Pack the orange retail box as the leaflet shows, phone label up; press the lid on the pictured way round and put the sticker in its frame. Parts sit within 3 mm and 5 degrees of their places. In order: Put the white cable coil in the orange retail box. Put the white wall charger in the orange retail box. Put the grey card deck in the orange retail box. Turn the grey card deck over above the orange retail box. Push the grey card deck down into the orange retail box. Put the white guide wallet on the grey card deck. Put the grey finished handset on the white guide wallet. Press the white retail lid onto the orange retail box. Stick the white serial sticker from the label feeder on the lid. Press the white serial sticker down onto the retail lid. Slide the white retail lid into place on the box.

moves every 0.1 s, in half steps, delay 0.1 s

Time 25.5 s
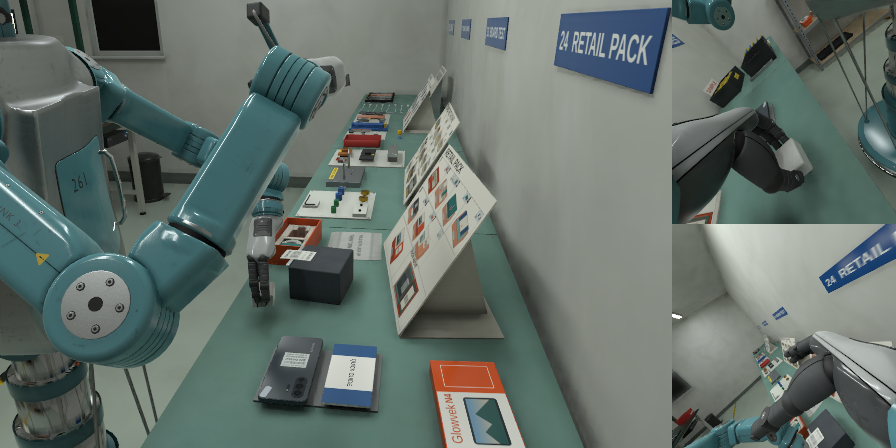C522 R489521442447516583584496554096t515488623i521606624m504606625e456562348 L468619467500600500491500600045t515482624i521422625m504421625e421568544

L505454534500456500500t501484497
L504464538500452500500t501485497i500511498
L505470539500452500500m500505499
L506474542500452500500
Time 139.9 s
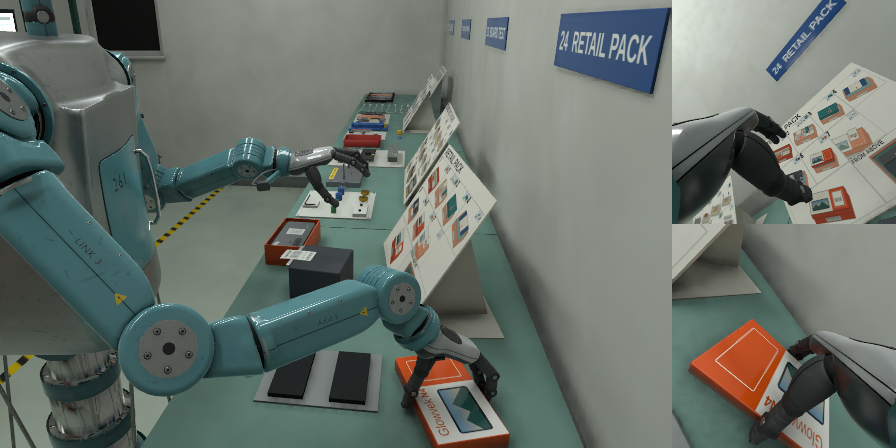C522 R546632404500600499598500520096t515484622i521606624m504602625e459583363 L511584513572570502430572497080t515500625i521406625m504406625e394591535

Rt500518503i499485504m500500501
Rt500517503m500496500
hold
Ri500488503
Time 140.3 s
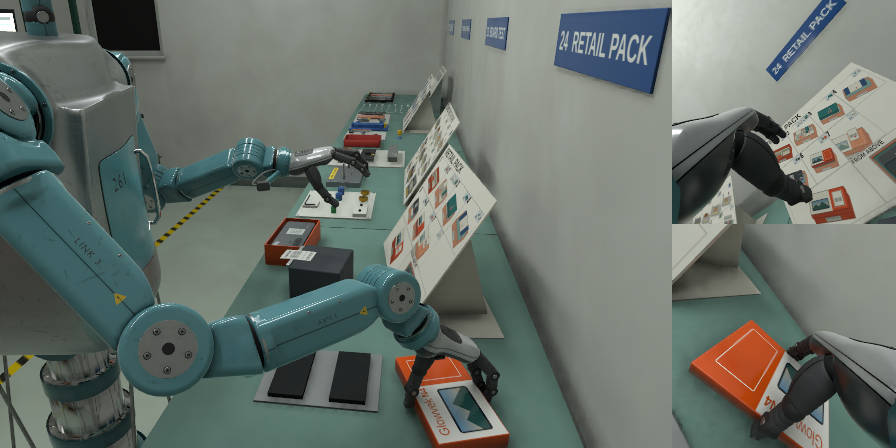C522 R546632404501600500598499520096t515488622i521606624m504603625e459583363 L511584513572570502430572497080t515500625i521406625m504406625e394591535

Ri500488503
hold
R500496500
R500480500
R499458502
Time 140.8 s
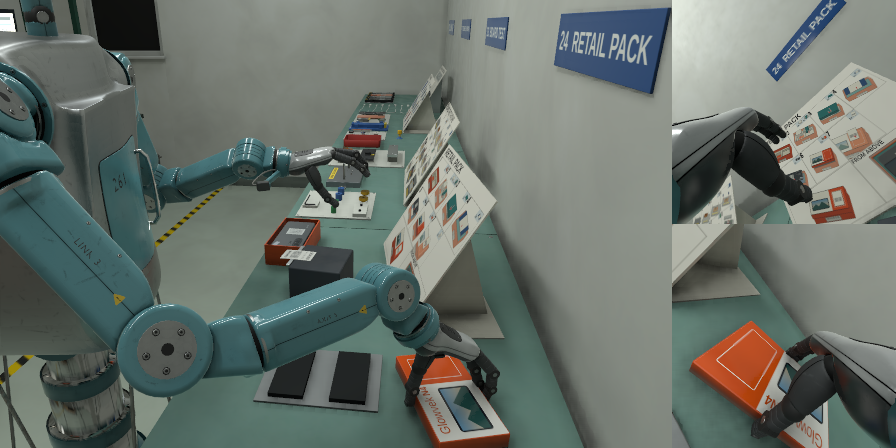C522 R546631404500600500598500520096t515490623i521606624m504602625e459583363 L511584513572570502430572497080t515500625i521406625m504406625e394591535

R497440503500496500500t500512502i500489503m500496501
R488436514500484500500t500515503i500484502m500488501
R477444527499468502500t500515502i500491499m500488500
R469456536499456502500t500493499i500509497m500500499
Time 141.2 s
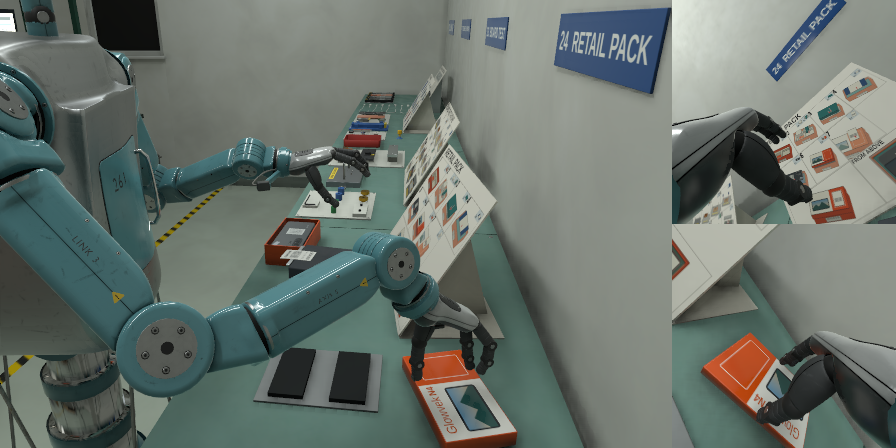C522 R544619406501600500596500528072t515504626i521586629m504595626e461581360 L511584513572570502430572497080t515500625i521406625m504406625e394591535

R477474527500466500500t500490498i500515496m500504499
R490490512502484501500i500512497m500505500
Rt500496499
R500500500
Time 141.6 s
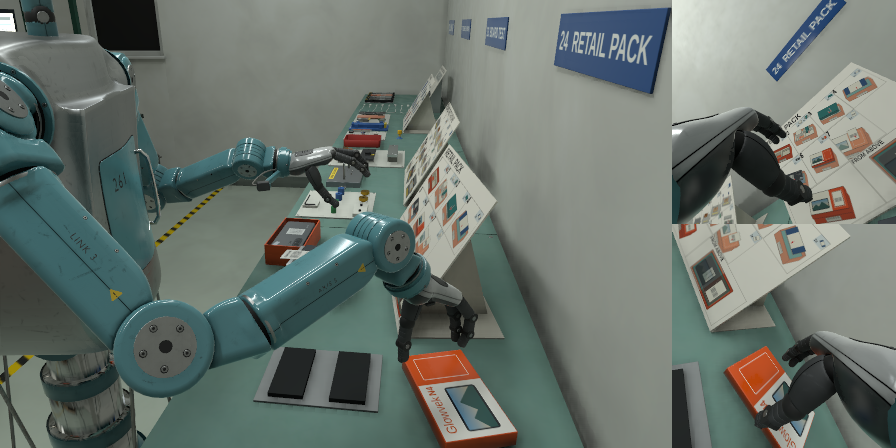C522 R540614411500600499589500546085t515497624i521597625m504597625e461579358 L511584513572570502430572497080t515500625i521406625m504406625e394591535

hold
R501500498t500499500i500501500m500501500
R509504492500510500500t500493499i500506500m500507500
R519510487500520500500t500488497i500512497m500512498
R522514484500522500500t500485494i500515494m500516495
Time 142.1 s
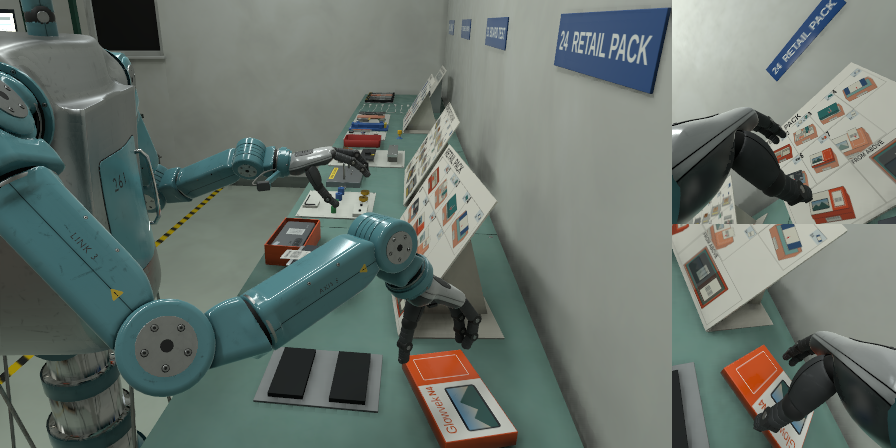C522 R542615410500600500591500542093t515493624i521601625m504601625e462579358 L511584513572570502430572497080t515500625i521406625m504406625e394591535

R522516484500522500500t500489495m500511496
R524522481500526500500
R527528481501528498500t501497499
R518520489501518498500t500499500
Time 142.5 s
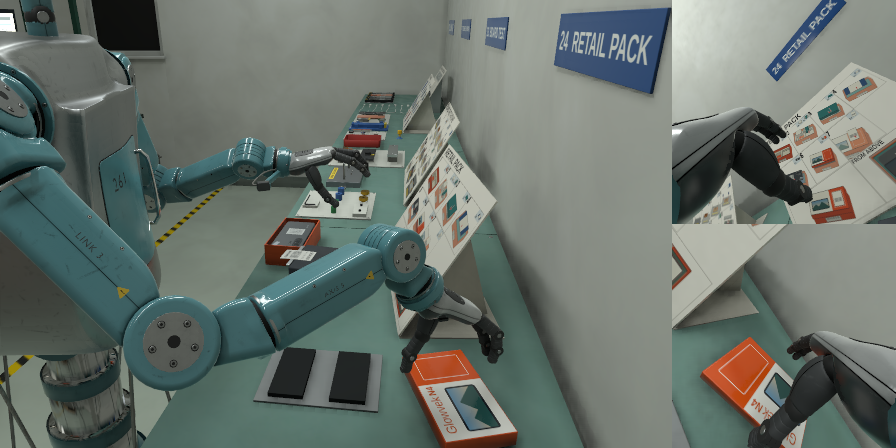C522 R547619406499600500597500524096t515480619i521614619m504614621e462579361 L511584513572570502430572497080t515500625i521406625m504406625e394591535

R507508495
hold
R500500500498500499500
hold
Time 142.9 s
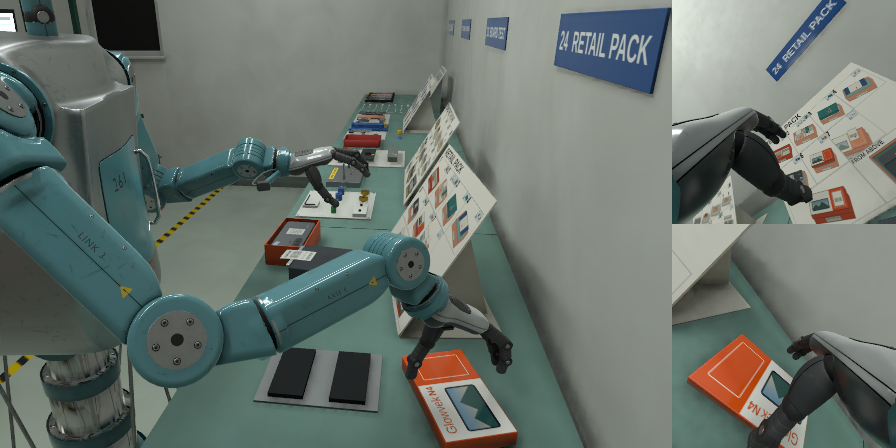C522 R548621405500600500598500519096t515480619i521614619m504614621e462580363 L511584513572570502430572497080t515500625i521406625m504406625e394591535

hold
R499520502
R500538500
R500540500
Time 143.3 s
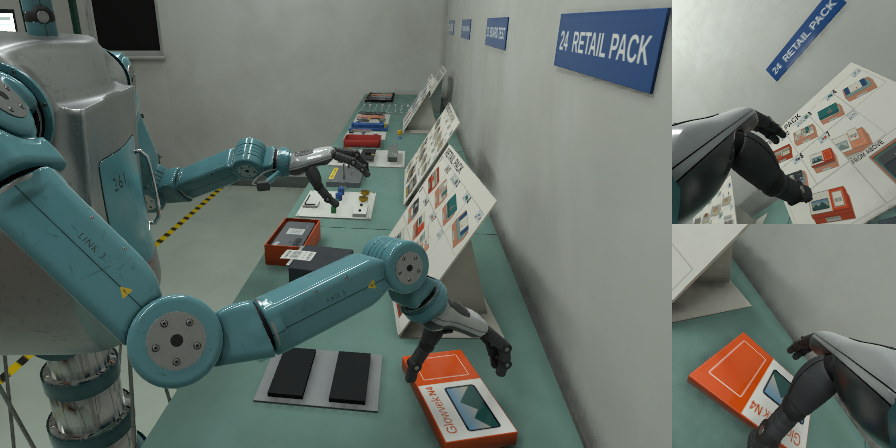C522 R548624405500600500598500519096t515480619i521614619m504614621e462580363 L511584513572570502430572497080t515500625i521406625m504406625e394591535

R500532500
R500528500500500500500
R500526500
R500516500
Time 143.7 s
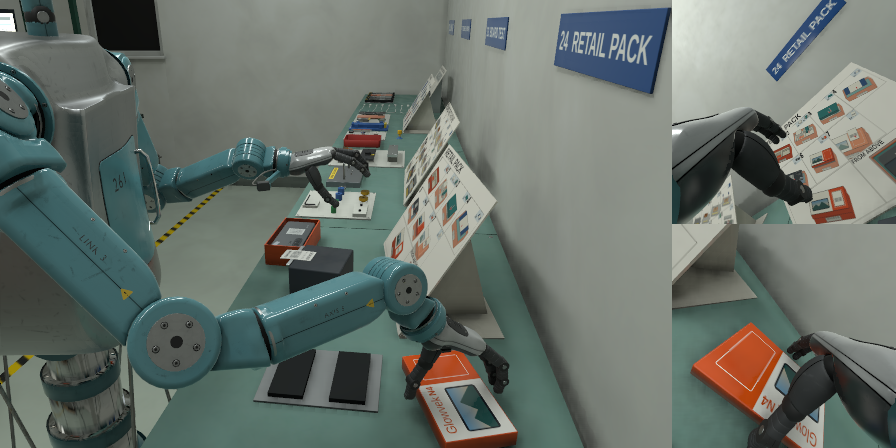C522 R548630405500600500598500519096t515480619i521614619m504614621e461581365 L511584513572570502430572497080t515500625i521406625m504406625e394591535

R500506500
hold
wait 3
Rt500506503i500495503m500494503
Rt500511505i500490505m500489504
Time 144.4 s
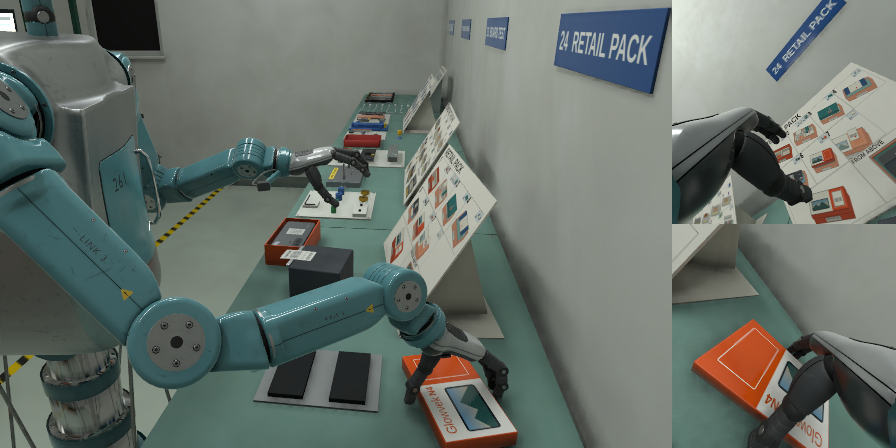C522 R548632405500600500598500519096t515480619i521614619m504614621e461582365 L511584513572570502430572497080t515500625i521406625m504406625e394591535

Rt500512505i500489506m500488504
Rt500510503i500489504m500489502
Rt500501500i500499501m500501501
Rt500508501i500495501m500500501
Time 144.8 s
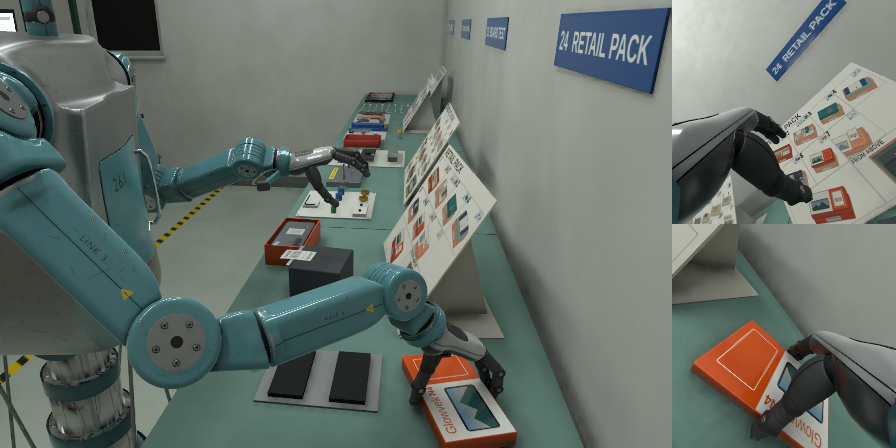C522 R549632405500600500598500519096t515488623i521606624m504603625e461582365 L511584513572570502430572497080t515500625i521406625m504406625e394591535

Rt500516503i500491502m500498500
Rt500518503i500488503m500494500
Rt500518504i500486504m500488500
Rt501523505i500483505
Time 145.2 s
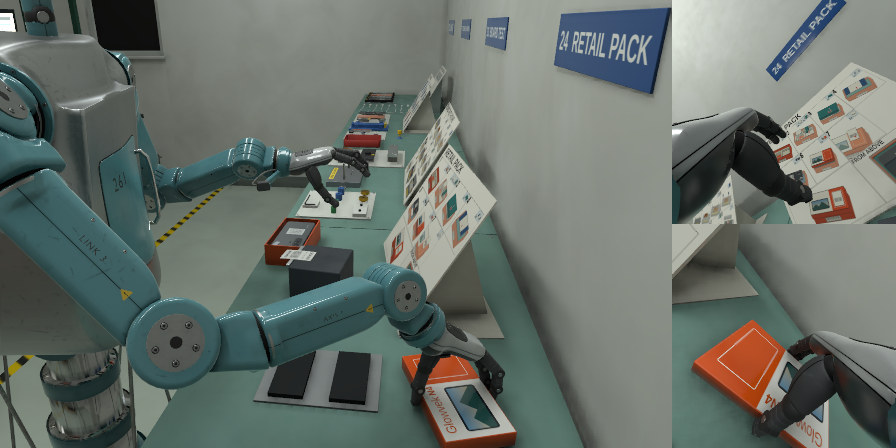C522 R548632405500600500598500519096t515491623i521605624m504604625e461582365 L511584513572570502430572497080t515500625i521406625m504406625e394591535

hold
hold
hold
R498504499499500502500
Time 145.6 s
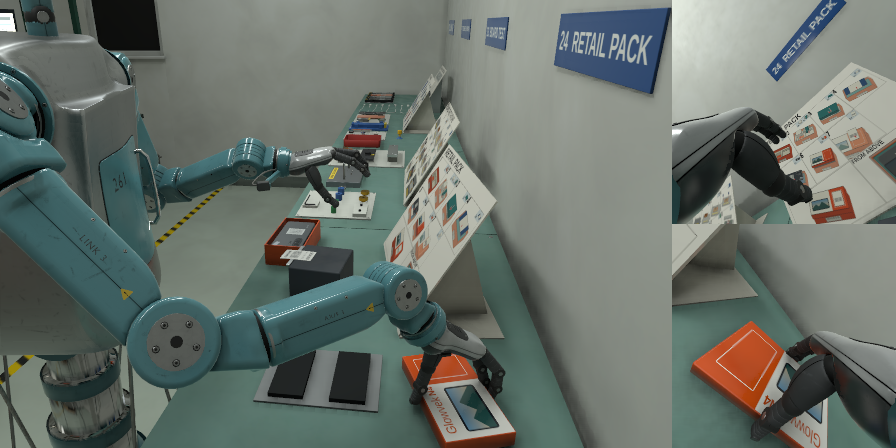C522 R549631405500600500598500519096t515488623i521605625m504602626e461582365 L511584513572570502430572497080t515500625i521406625m504406625e394591535

hold
Ri499484503m500492500
hold
R500502500
R500496500
R500490500
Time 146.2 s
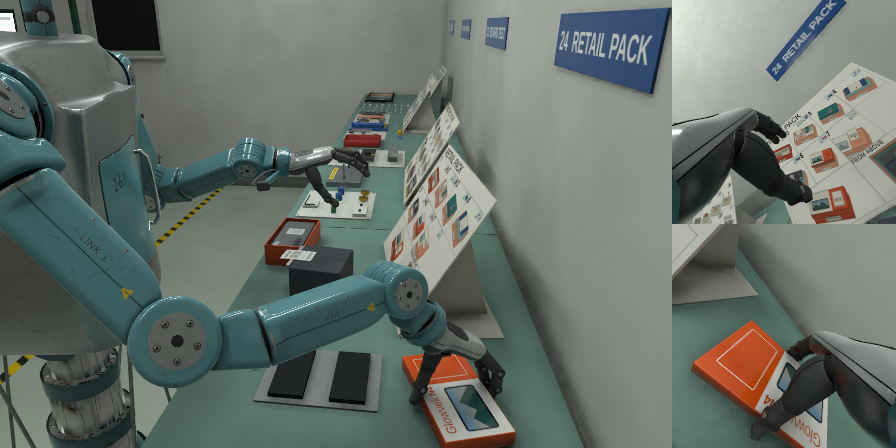C522 R548631405499600500598501519096t515488623i521603625m504602625e461581365 L511584513572570502430572497080t515500625i521406625m504406625e394591535

R500486500
R502484501
R502484501
R500488500
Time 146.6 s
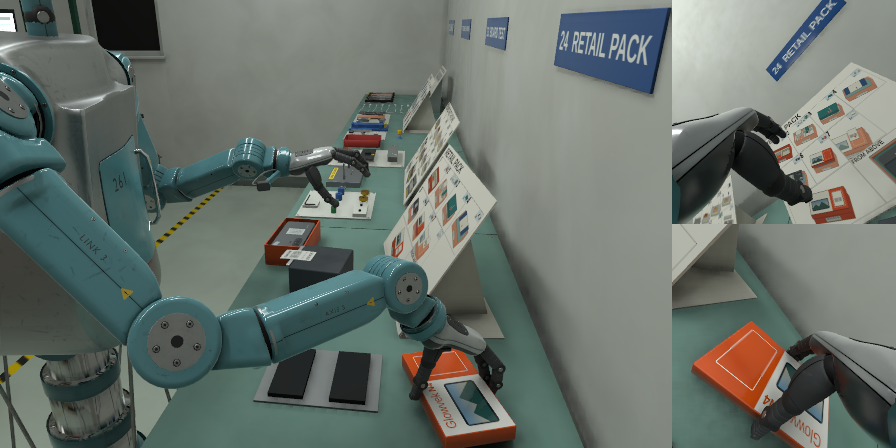C522 R548629405500600500598500519096t515489623i521603625m504602625e461581365 L511584513572570502430572497080t515500625i521406625m504406625e394591535

hold
Ri499487503
hold
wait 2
R500476500t500524504m500490501
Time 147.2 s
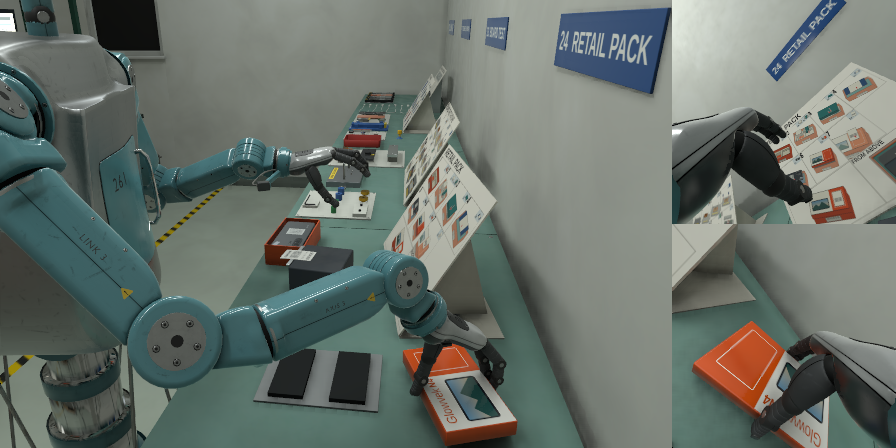C522 R548627405500600500598500519096t515489623i521604624m504603625e461581364 L511584513572570502430572497080t515500625i521406625m504406625e394591535

R500450500500498500500
R493438508500488500500
R486440517500474500500
R478454526500462500500
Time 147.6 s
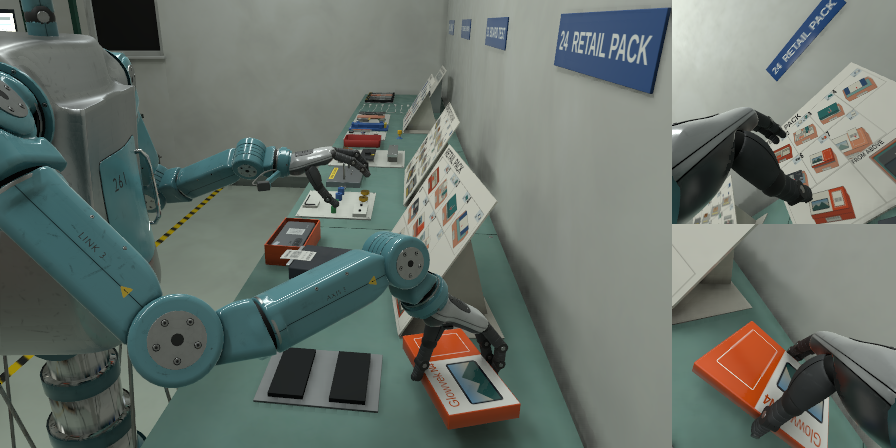C522 R548619406500600500597500523096t515490624i520604624m504603625e463579363 L511584513572570502430572497080t515500625i521406625m504406625e394591535

R474468530499454502500
R471476533500450503500
R471478533502450501500
R473480532502452501500
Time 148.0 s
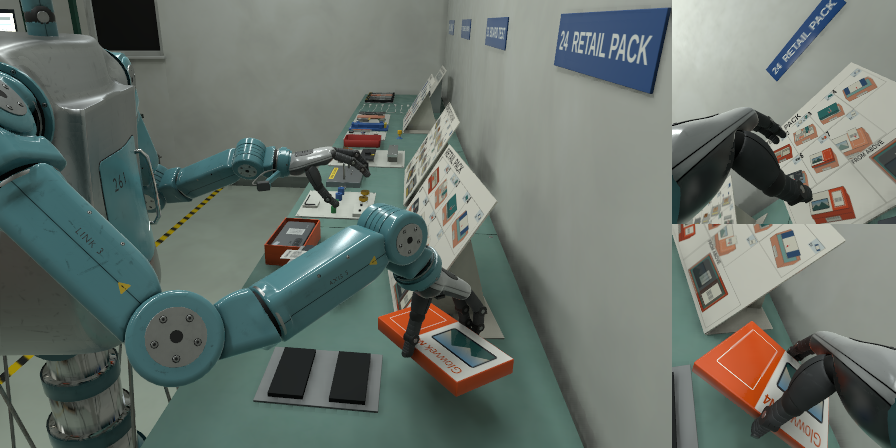C522 R542611412500600499585501552096t515490624i520604624m504603625e464577359 L511584513572570502430572497080t515500625i521406625m504406625e394591535

R474482530502452501500
R472484529500454503500
R472486529499456502500
R473486532500454500500
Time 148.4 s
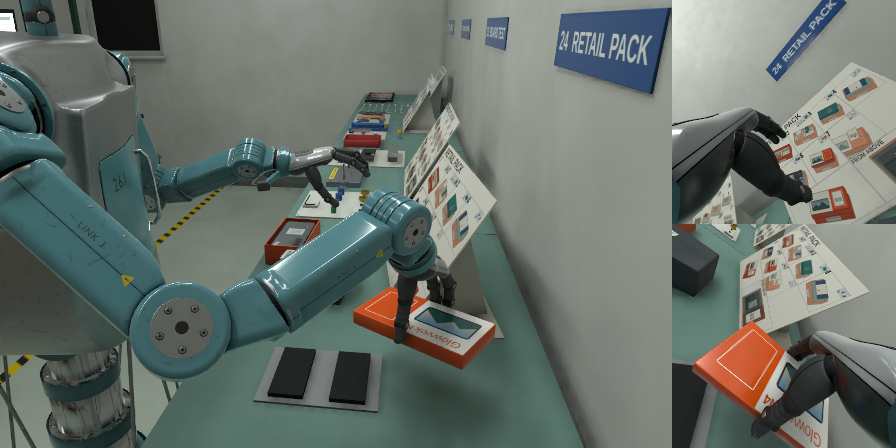C522 R536607418499600499561501579096t515490624i520604624m504603625e466574359 L511584513572570502430572497080t515500625i521406625m504406625e394591535

R473486532502452501500t499523504m501489501
R474488530502452501500
R475490529500456503500
R474490530499456502500
